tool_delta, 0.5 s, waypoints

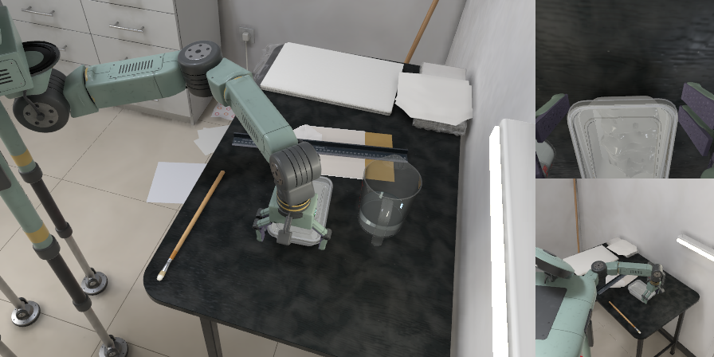R 56 788 556, 3 99 10, -96 0 27, 117. Camera 828, 0 73 68, 100 -1 0

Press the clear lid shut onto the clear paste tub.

R495500502499510500492
